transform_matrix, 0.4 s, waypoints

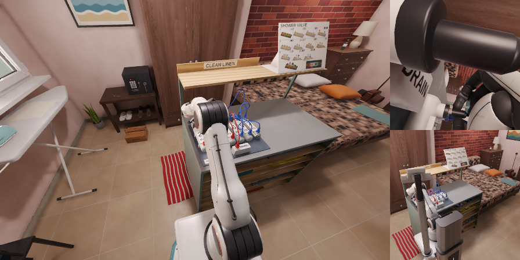R 755 -264 950, -27 -85 -45, 93 -34 9, 2, tips 16 49 152, 26 82 155, 9 64 89, -14 61 79, -32 59 72. Base. Head -15 43. Camera 23 135 1541, 71 -19 -68, -26 -97 0
matrix: 0.232 0.934 -0.270 0.755 0.396 -0.345 -0.851 -0.264 -0.888 0.091 -0.450 0.950; gripper: 0.002; thumb: 0.016 0.049 0.152; index: 0.026 0.082 0.155; middle: 0.009 0.064 0.089; ring: -0.014 0.061 0.079; little: -0.032 0.059 0.072
base: 0.000 0.000 0.000
head: -0.262 0.750

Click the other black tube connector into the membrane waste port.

matrix: 0.242 0.933 -0.265 0.755 0.391 -0.343 -0.854 -0.263 -0.888 0.103 -0.448 0.965; gripper: 0.005; thumb: 0.016 0.048 0.151; index: 0.026 0.084 0.154; little: -0.031 0.059 0.072
